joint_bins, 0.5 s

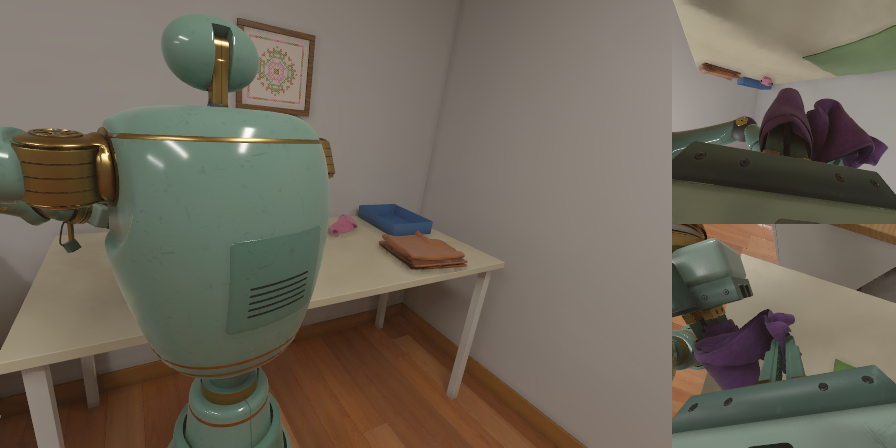R joints 72 1 -56 84 111 -120 7, 460 90 255, -5 38 -92, 96 26 5, 7. L joints 99 60 -121 132 -53 -2 -58, 384 66 243, 26 -89 -36, 96 26 6, 4. Torso joints 361. Base. Camera -566 320 564, 64 -70 -31, -71 -70 11

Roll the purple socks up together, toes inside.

129 128 126 127 136 126 130 10 136 126 119 129 101 123 100 0 128 128 128 128
